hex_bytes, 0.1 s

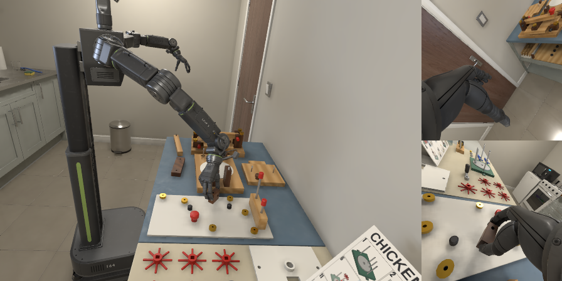R 63 547 733, 22 97 -14, -53 0 -85, 39, tips 13 11 105, 20 63 106, 6 63 105, -8 34 48, -18 34 44. L -193 266 1837, 0 100 0, -96 0 29, 81, tips 13 10 103, 18 -89 104, 3 -90 105, -11 -90 102, -24 -88 86. Base. Camera 1469, 4 41 91, 100 -10 0

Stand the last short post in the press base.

843802706800800800B32800800800800800800800800800800800800800800800800800800800800800000800800800800800800800800800800800800800800800800800800
